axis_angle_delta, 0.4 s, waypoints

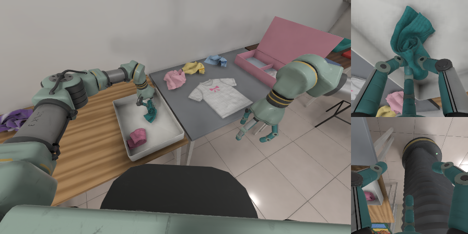R 377 -259 999, -10 14 -98, -99 -6 10, 89, tips 0 -53 147, 46 26 146, -46 26 147. L 634 172 854, 6 -15 -99, -35 92 -16, 3, tips 0 15 147, 6 -4 146, -5 -4 146. Base. Head 3 52. Camera 102 2 1425, 62 3 -79, 5 -100 0

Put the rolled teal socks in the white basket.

right position: 0.0 0.0 0.0; rotation: -0.65 -0.76 -0.04 0.1; gripper: 9.0; thumb: 0.0 0.0 0.0; index: 0.0 0.1 0.0; middle: 0.0 0.1 0.0
left position: -0.3 0.4 -0.5; rotation: -0.88 -0.38 0.30 13.0; gripper: 0.0; thumb: 0.0 -1.3 -0.6; index: -1.4 0.9 -1.0; middle: 1.4 1.0 -1.0
base: 0.0 0.0 0.0
